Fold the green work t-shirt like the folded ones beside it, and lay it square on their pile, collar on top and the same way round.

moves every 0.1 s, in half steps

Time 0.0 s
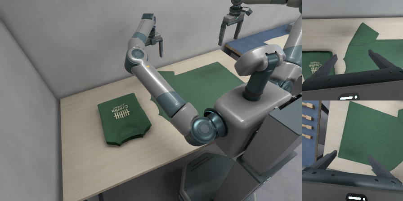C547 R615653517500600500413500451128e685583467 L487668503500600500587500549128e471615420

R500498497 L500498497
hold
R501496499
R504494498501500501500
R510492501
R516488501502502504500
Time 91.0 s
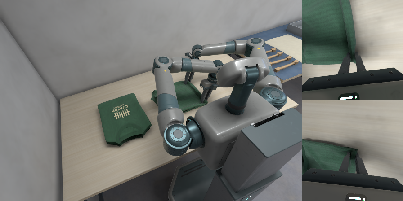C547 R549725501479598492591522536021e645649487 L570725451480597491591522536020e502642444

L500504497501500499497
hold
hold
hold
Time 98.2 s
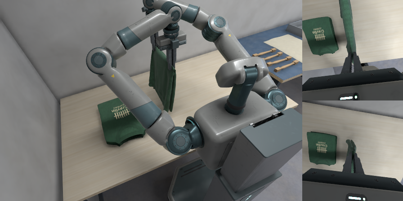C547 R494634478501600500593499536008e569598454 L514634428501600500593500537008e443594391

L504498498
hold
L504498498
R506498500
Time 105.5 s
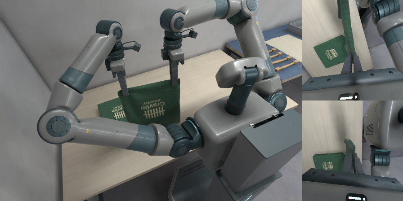C547 R513630392502599490519490402007e588573438 L460630382502600491518491402007e423599321

B503510511
B506525527
R494500495 B509539541
B510547549
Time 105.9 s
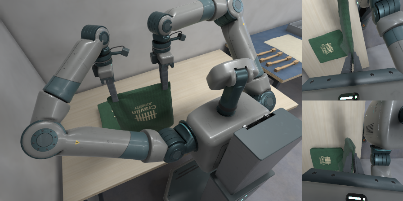C547 R498630385502599490528490404007e572573437 L446630371502600491527490404007e416599309

B509546548
B507536538
B504520522
hold
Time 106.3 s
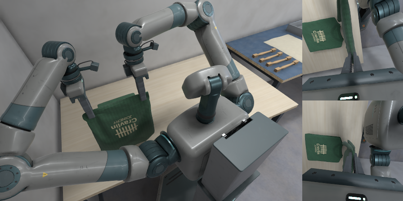C547 R479630374504600491537490407007e546572433 L429631354504600492536491407007e405599289

hold
hold
hold
hold
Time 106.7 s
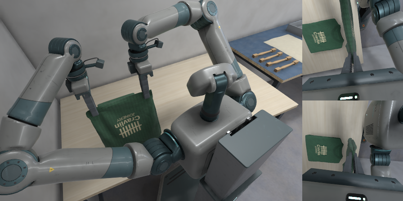C547 R482630375503599490536490407007e546573433 L431630356504600491535490407007e405599289

hold
hold
hold
hold
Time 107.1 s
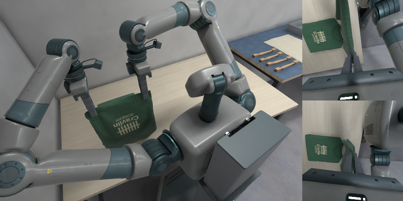C547 R482630375503599490536490407007e546573433 L431630356504600491535491407007e405599289

hold
hold
hold
hold
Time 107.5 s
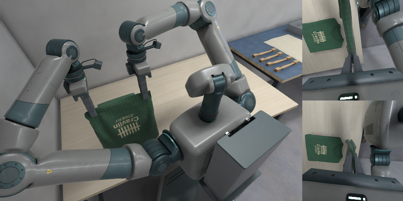C547 R481630375504599490536490407007e546573433 L430630356504600491535491407007e405599289

hold
hold
hold
hold
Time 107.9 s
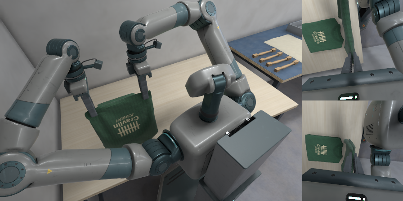C547 R481630375503599490536490407007e546573433 L430630356504600491535491407007e405599289

hold
hold
hold
hold
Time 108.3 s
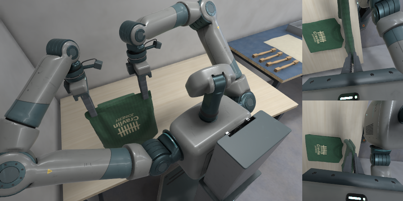C547 R481630375503599490536490407007e546573433 L430630356504600491535491407007e405599289

hold
hold
hold
hold
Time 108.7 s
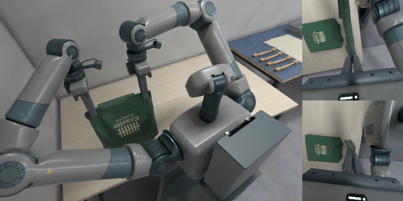C547 R481630375503599490536490407007e546573433 L430630356504600491535491407007e405599289

hold
hold
hold
hold
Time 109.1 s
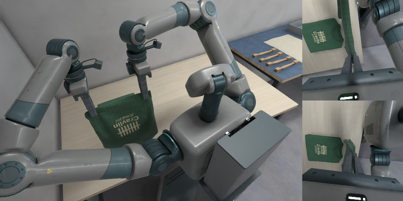C547 R481630375503599490536490407007e546573433 L430630356504600491535491407007e405599289

hold
hold
hold
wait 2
R503506500 L504504498
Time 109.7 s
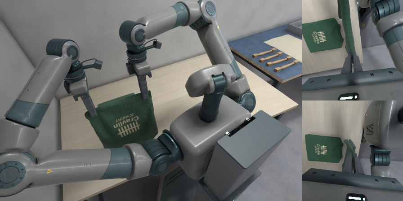C547 R481630375503599490536490407007e546573433 L430630356504600491535491407007e405599289

R500514500 L504512498e490512505
R500524500 L504520498499498501500e483520507
R501530501 L503528500e479526508
R503536503 L501536501e475534510
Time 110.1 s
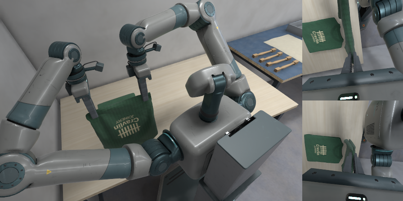C547 R481633375504599490536490407007e545574434 L431633356503600491536490407007e403601289

R502542504 L502542504500500500500e472540510
R500548508 L500548508
R497552516 L497552516
R493554529 L490554529
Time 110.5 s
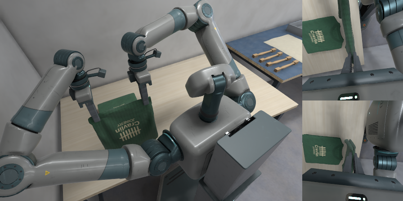C547 R480641376504599490536490407007e544576437 L430641357503600491536490407007e399607291

R487552542e489526530 L487552542499500499500
R483544552499500499500e489530536 L483544552
R479534559496500499500e492532539 L481534558496500499500
R478528564494500497500 L478526564496500499500
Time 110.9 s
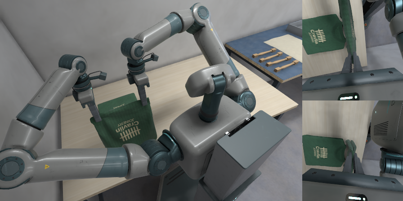C547 R478649384504599490536489408007e543581442 L427649364504599489536489407007e397608296

R477524568494502497500 L475522567494500497500
R476522569494502497500 L477522568
R477522568496500499500 L476522569496500499500e500480557
R475522567496500499500 L475522567496500499500e505476558
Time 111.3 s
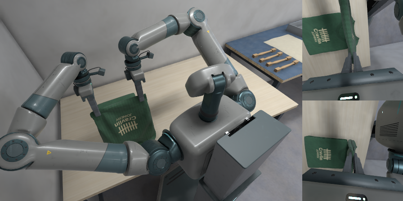C547 R473653395506599486536485408007e542587450 L423653376506599486536485408007e396606306

R475524567496500499500 L475522567496500499500e505478561
R478524566494500497500 L477522565494500497500
R477524568494500497500e492540530 L477524565
R477526565494500497500e490538529 L475526567496500499500
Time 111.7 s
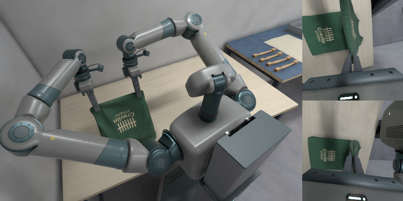C547 R469657406507598483536481408007e541594455 L419657386507598483536481408007e397603316

R477526565496500499500e490538526 L477526565496500499500
R478528564496500499500e489542528 L478526564494500497500
R478530564496500499500e489544525 L479530562494500497500
R479532562493500499500e487542523 L478532564496500499500
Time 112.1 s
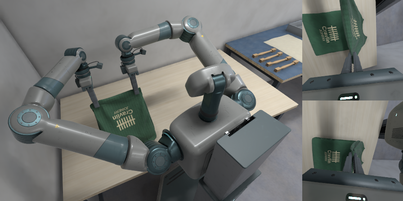C547 R465662417508598480535478409007e539600460 L415662397509597479535478409007e397603327

R478534561494500497500e486544522 L478534561494500500500
R479536559494500497500e484546521 L478536561494500500500
R479538559494500497500e483548519 L479538559494500497500
R479542559 L479540559494500497500
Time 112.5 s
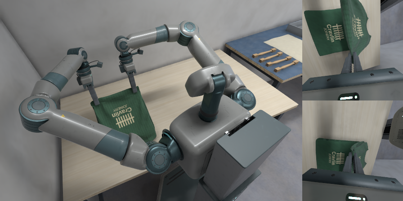C547 R461668427510597476535474410007e537607463 L411668407509597476535474410007e397604338

R481542558496500499500 L479542556
R480544555496500499500 L480542555496500499500
R480544555494500497500 L480544555496500499500
R480546555494502497500 L480544555496500499500
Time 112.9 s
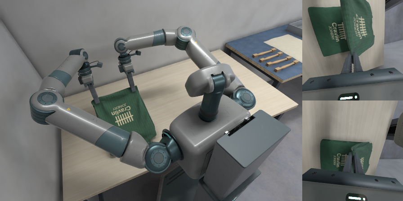C547 R457675436511596473535471411007e535614466 L407675416511596473535471411007e398608349

R482548553494500497500e478548507 L482548553496500499500
R483550552494500497500e478546504 L483550552494500497500
R483550549496500499500 L484550550493500499500
R483552549496500499500 L483550549
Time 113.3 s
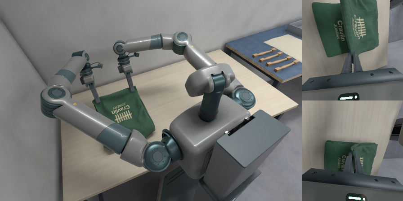C547 R454683445512594469534467412007e531621467 L404683425513594470534467412007e399614360

R483554549496500499500 L483552549496500499500
R484556548494500497500 L483554546496502499500
R485556543494500497500 L484556545494500497500
R487554542494500497500 L487554542494500497500
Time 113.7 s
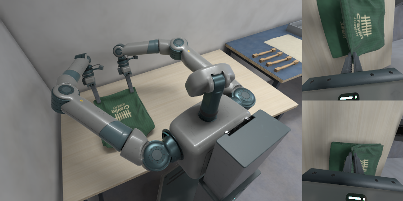C547 R451692453513593466534464413007e527630467 L400692433513593467534464413007e401621371

R488552540496500499500 L487552539496500499500
R489548536 L488548535497500500500
R492542530497500500500 L489542530497500500500
R493536526 L493536526
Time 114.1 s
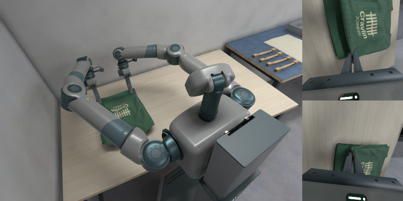C547 R448701459514592464534461414007e523638466 L398701439514592464534461414007e404628380

R494530522e476526484 L496530523e521528540
R497524516 L497524519
R498518511 L498518511
R500510508 L499510507
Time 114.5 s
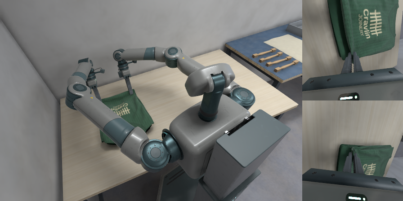C547 R447705462514592463534461414007e521641465 L397706443515592464534461414007e406631384

hold
hold
hold
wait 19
R501498501 L501498501
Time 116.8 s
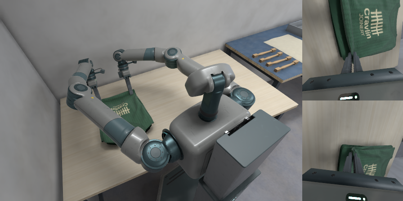C547 R447706463514592464534461414007e520641464 L397706443514592464534461414007e406632385

R502500504 L500500503501502501500
R499502507 L500502506
R500504508 L499502507
R499504507 L499502510
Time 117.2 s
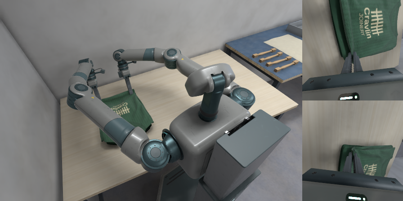C547 R446707464514592464534461414007e519642464 L396707444514592464533462414007e407633385

R500502508 L498502509
hold
R503500503 L501500501
hold
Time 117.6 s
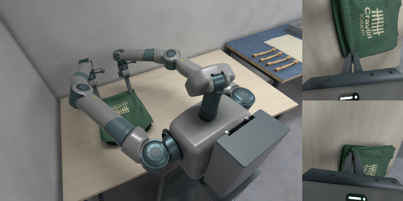C547 R446707465514592464534461414007e518643463 L396707445514592464533461414007e408634387

hold
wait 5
R502498504504502501539 L502496504501498501539
R499496507509502502500 L499494510504498504500
R497494516512500505500 L495494517509498505500
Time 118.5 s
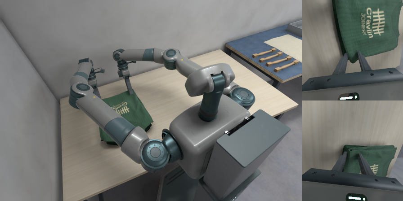C547 R446707466514593466533463413046e518643463 L395707446513593465534463414047e408634387

R494492522516500506500 L494492522516500506500
R492490527517500508500 L490490526517500508500
R490488532519500509500 L489488530520500507500
R489488536519500509500 L488488535519500509500
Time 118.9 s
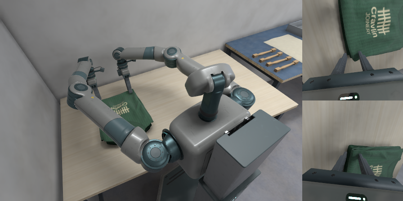C547 R444706470510596475535473410046e519640463 L393706451510596474535473411046e407632385

R491486535519500509500 L489486536519500509500
R490480532520500507500 L492480533519500509500e503486497
R493472526520500507500 L493472526520500507500e498478490
R498466514520500507500e510462498 L496464513520500507500
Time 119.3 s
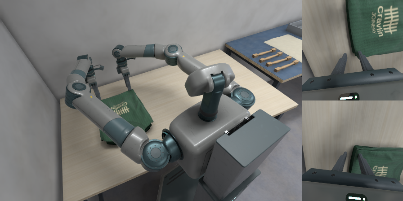C547 R442703476506599485535484408046e521636464 L391703456505599485536484408046e406629383

R501462501519500509500 L500460503519500506500
R505460494519500509500 L507458493519500506500
R509460487517500508500 L509460487517500508500
R510462482516500506500 L510460482516500506500
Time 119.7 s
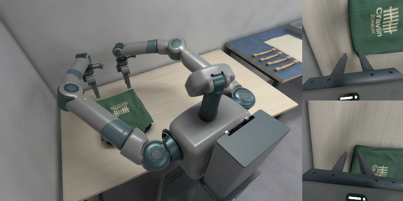C547 R442698475502600495536495407046e525628465 L392698456502600494537493407046e403623375

R512462478512500505500 L510462480513500506500
R512466478507500504500 L510466480
R510470480 L510470480
R509476484 L509476484
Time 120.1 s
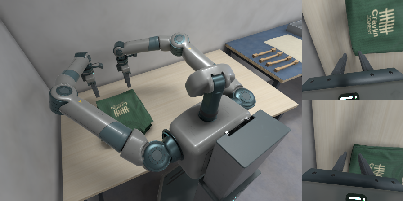C547 R443692472500600501536501407046e529622465 L393692452499600500537500407046e400619368

R508482488 L508480488
L507488493
hold
R503496497
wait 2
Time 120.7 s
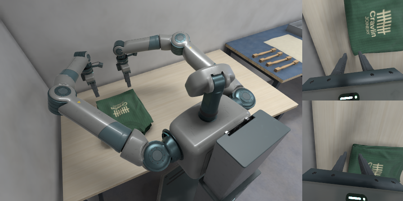C547 R444690470500600500536500407046e529621465 L394690451499600500537500407046e400618366

hold
B500499500
B497491500
B493476500
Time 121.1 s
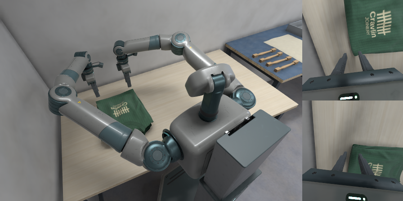C547 R445691471500600501536500407046e531620465 L395691451500600500537500407046e401618366

R510496501 L508494500 B490462501
B489456500
B489460500
B492472500
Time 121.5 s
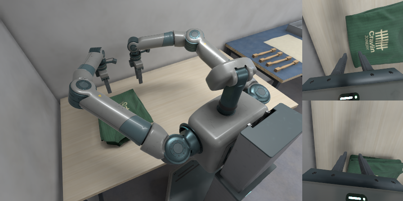C547 R465690477499600500536500407046e548620471 L415689458499600499537500407046e418617372

L490504493501500499500 B497488500
hold
hold
hold
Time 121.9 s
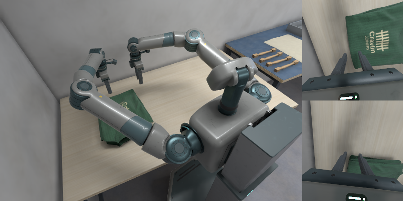C547 R463691476500600500536500407046e550621471 L413691457500600500537500407046e420618372

hold
hold
hold
hold
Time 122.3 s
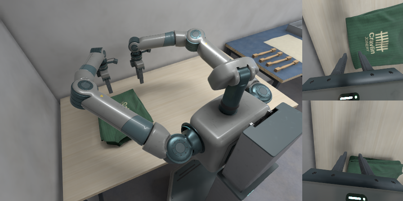C547 R465690477500600500536501407046e550620471 L414690458499600500537500407046e421618372

hold
hold
hold
R504498498500500500530 L503496497500500500530
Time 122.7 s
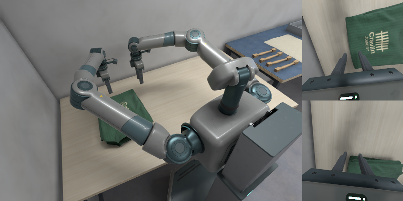C547 R464690477500600500536500407046e550620471 L414690457500600500537500407046e421618372

R507498490 L501498490
R509498481 L497498479
R514496467 L494498462
R519496458 L490496445
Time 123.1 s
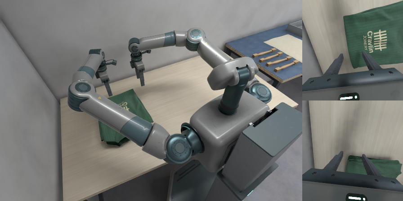C547 R465690474500600500536500407076e551620472 L413690454500600500537500407076e419618369

R525496442 L486494429
R530496430e516478501 L482494415
R531496423 L479496406e473500417
R534496420 L480496402e474502412
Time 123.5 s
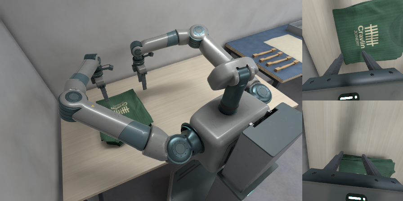C547 R469690464500600501536501407076e554616472 L410690442500600500537500407076e414618357

R535498419 L479496401e477506409
R534498417 L480498402e478512411
R534500417 L482500400e481514410
R532500419 L482500400e484518410
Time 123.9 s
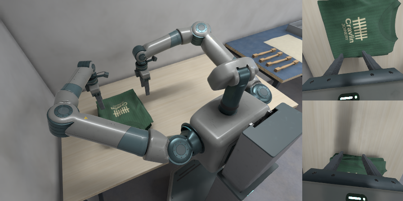C547 R474690450500600501536501407076e556611471 L406690425500600500537500407076e411619341

R535502419 L482502400e486520407
R535504419 L482502400
R535508419 L482506400
R534512420 L485508400
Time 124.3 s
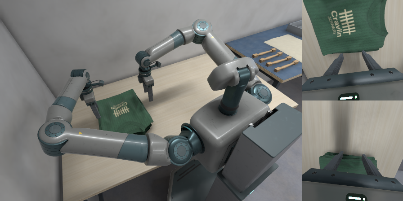C547 R479691436500600501536501407076e557608469 L402691408500600500537500407076e408622325

R532520422 L485514400
R533526425e485496487 L486522404
R532538432e482502487 L489534410
R528548442e480508490 L491546420e497564428
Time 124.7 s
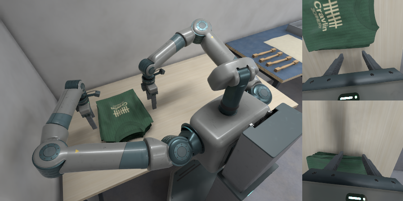C547 R484696424500600501536501407076e555607467 L400695393500600500537500407076e408630310

R522554458e478518494 L494554438
R514554472e479522500 L496556456
R508546485e482524502 L500550476
R507534493e486520504 L501538487
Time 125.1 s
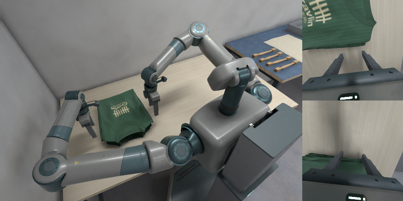C547 R486704420500600501536501407076e552609466 L399703387500600500537500407076e407638302

R504520498e492516503 L503524494
Re496510502
hold
hold
L503496500
